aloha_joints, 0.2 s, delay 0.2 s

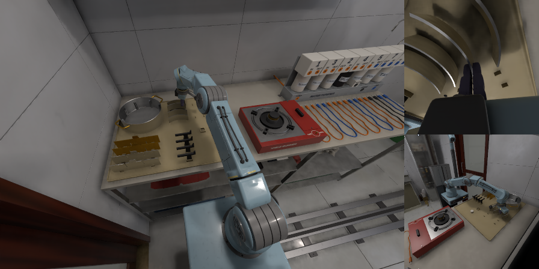R joints -5 66 14 42 -30 80 -78, 766 136 51, 5 11 -99, 92 -38 0, 3. Torso joints 465. Base. Head -12 51. Camera 15 169 648, 62 -13 -77, -21 -98 0
[-0.088, 1.159, 0.236, 0.740, -0.525, 1.404, -1.361, 0.04, 0.465, 0.000, 0.000, 0.000, -0.208, 0.882]

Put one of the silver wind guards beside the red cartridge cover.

[-0.079, 1.047, 0.195, 0.763, -0.527, 1.514, -1.277, 0.00, 0.465, 0.000, 0.000, 0.000, -0.208, 0.882]
